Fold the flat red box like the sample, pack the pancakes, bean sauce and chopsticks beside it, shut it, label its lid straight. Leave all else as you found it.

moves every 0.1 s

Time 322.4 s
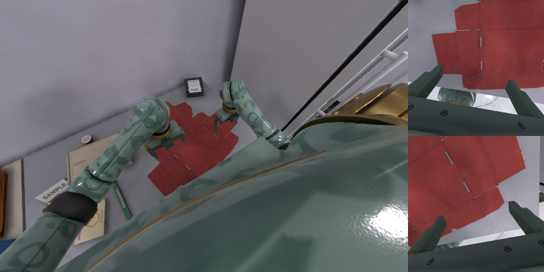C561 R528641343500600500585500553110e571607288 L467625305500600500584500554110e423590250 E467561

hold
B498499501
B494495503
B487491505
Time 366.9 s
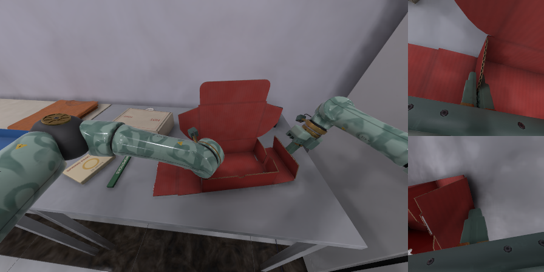C540 R581603340459591495590542509000e619557272 L496604336492579561599500513002e430546302 E500540

R485481500
R481479499
R477480499501500498500
R475483499501500496500
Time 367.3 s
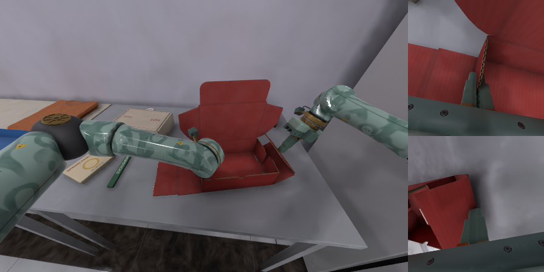C540 R574594339460591496591540509000e618553274 L496604336492579561599500513002e430546302 E500540

R474487499501500495500
R473491498500500495510
R475495499500500495509
R480499499500500495520
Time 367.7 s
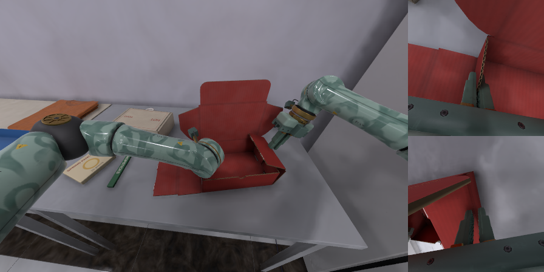C540 R564589338467594496594533509008e615550278 L497605336492579561599500513002e430546302 E500540

R487501500
R493502500500500499530
R495503500
R496504501
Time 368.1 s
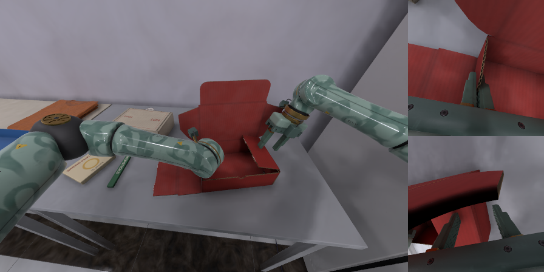C540 R560590337469595497595531509058e614550279 L496604336492579561599500513002e430546302 E500540

hold
R499502501
hold
hold
R499500503503501500526
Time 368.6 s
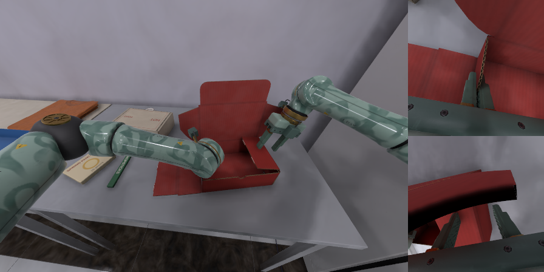C540 R559590337469595497595531509058e614550279 L496604336492579561599500513002e430546302 E500540

R498500505506502500525
R493505504508503499500
R488510501509503497488
R487512500510503495500
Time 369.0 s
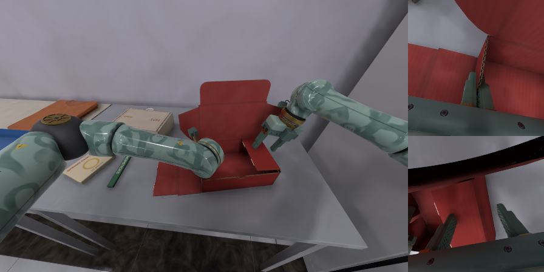C540 R556592338471595508596528509071e615552278 L496605336492579561599500513002e430546302 E500540

R491512500510502493490
R495512500510502492500
R499512501510502492488
R501512501509501493500
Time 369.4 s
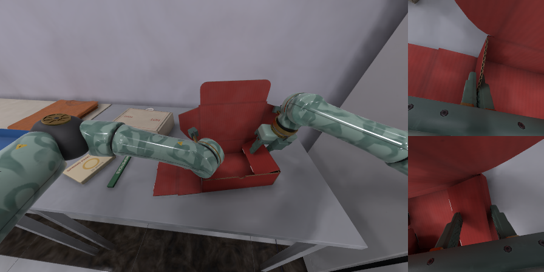C540 R554596338483596523598516509049e616554277 L496605336492579561599500513002e430546302 E500540

R502512501508501493487
R503511501507501493500
R501511501506500494490
R503509501505500494489
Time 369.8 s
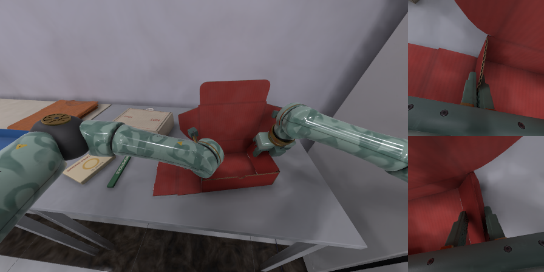C540 R556599338494594534600503509029e616555276 L496605336492579561599500513002e430546302 E500540

R502508501504499494494
R504508500502499492500
R507510499500500490490
R508510499500500488500
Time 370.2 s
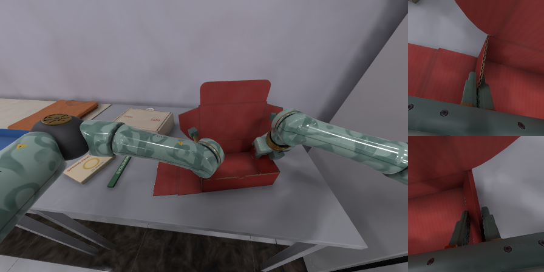C540 R558601338504592539599492509019e615555277 L496605336492579561599500513002e430546302 E500540

R507509500500500488500
R506507500500500489500
R505506500500500491500
R504506501499500495496
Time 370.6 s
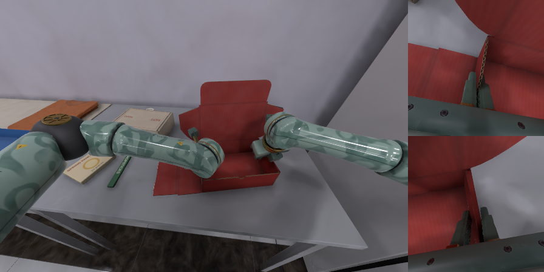C540 R560602338515590540598480509018e613554280 L497605336492579561599500513002e430546302 E500540

hold
hold
hold
hold
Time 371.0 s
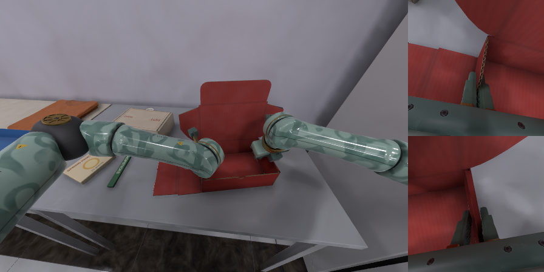C540 R560602338516590540597478509018e613554280 L497605336492579561599500513002e430546302 E500540

hold
hold
R503506500
R503508500498501502500
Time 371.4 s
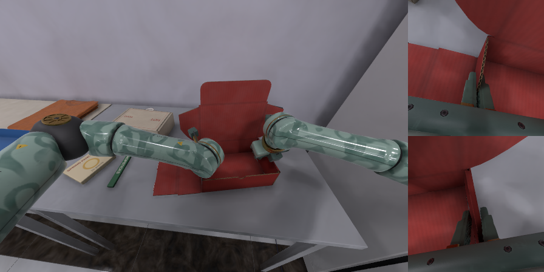C540 R560602338516590540597478509018e613554280 L497605336492579561599500513002e430546302 E500540

R502510499498501506500
R502512499498501506500
R503513500498500504500
R503514501
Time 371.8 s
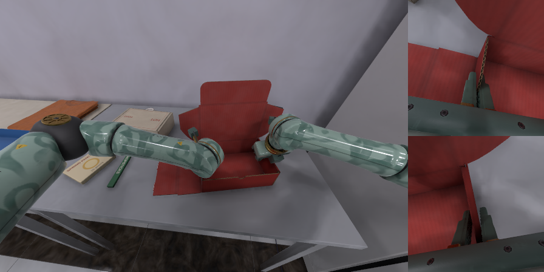C540 R559604338508592539599488509016e615556277 L497605336493579561599500513002e430546302 E500540

R503515501
R503514501
R503514501
R502514501499500500500
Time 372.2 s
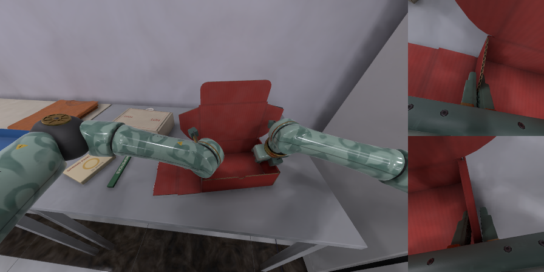C540 R560608338507592539599489509016e615558276 L497605336493579561599500513002e430546302 E500540

R501514501499500502500
R501516501499500502500
R502517502499500501500
R502517502
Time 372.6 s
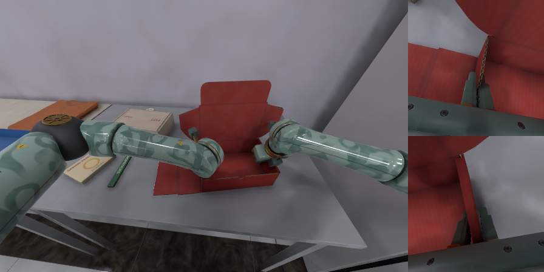C540 R559609338505593538599492508016e616559276 L497605336493579561599500513002e430546302 E500540

hold
R502515503501499500500
hold
R502515503
R501516503501499501500
R501518503501499502500
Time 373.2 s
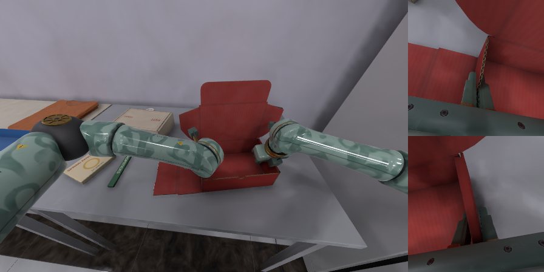C540 R559609337504593536599493508016e616559276 L497605336493579561599499512002e430546302 E500540

R502519503502499500500
R503519503502499497500
R503520503
hold
hold
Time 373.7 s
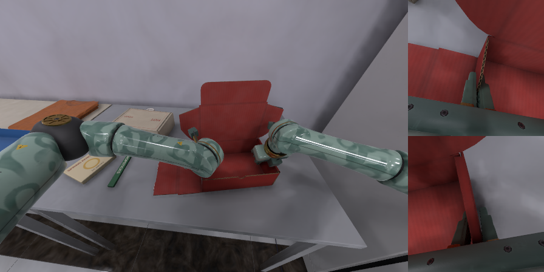C540 R560609338505593536599491508016e616559277 L497605337493579561599499512002e430546302 E500540

R502511503
R502503503502500501500
R502497503
R501492503
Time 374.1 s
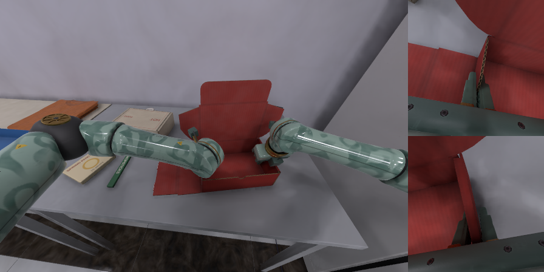C540 R560608337505593536599492508015e616558276 L497604336493579561599499513002e430546302 E500540

R502489503503499496500
R503488503503499492500
R502492502502500493500
hold
